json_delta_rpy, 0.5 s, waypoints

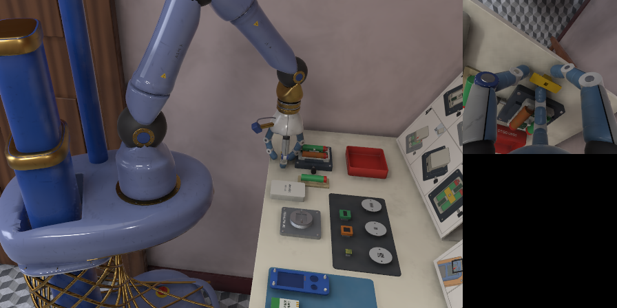R 427 32 16, -1 1 -100, 33 94 0, 34, tips 0 -25 147, 22 13 147, -20 13 146. Base. Camera 30 -908 681, 22 81 -54, 97 -25 2

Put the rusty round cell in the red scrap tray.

{"arm": {"position": {"x": 27.1, "y": -5.4, "z": 41.6}, "rotation": {"roll": 0.0, "pitch": 0.0, "yaw": -0.1}, "grip": 0.21, "thumb": {"thumb_x": 0.0, "thumb_y": 2.3, "thumb_z": 0.0}, "index": {"index_x": -2.4, "index_y": -1.6, "index_z": 0.0}, "middle": {"middle_x": -0.8, "middle_y": -1.0, "middle_z": 0.8}}, "base": {"forward": 0.5, "left": -0.2, "turn_left": 0.0}}
